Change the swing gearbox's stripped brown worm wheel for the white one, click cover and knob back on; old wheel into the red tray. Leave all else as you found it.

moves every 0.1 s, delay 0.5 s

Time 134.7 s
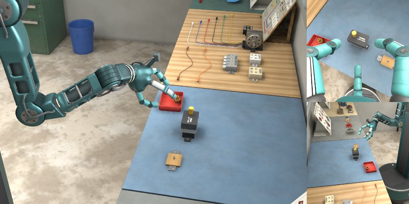C533 R508685549572567519486540410079t500452652i542524652m459524652e404680520

hold
hold
hold
hold
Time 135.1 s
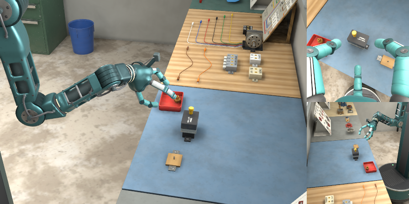C533 R508684549572567519486540410079t500452652i542524652m459524652e404680520

hold
hold
hold
hold
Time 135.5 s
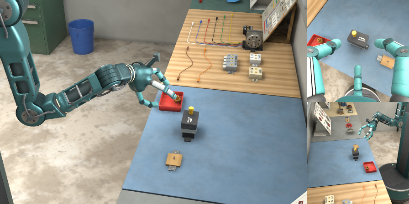C533 R508685549572567519486540410079t500452652i542524652m459524652e404680520

done
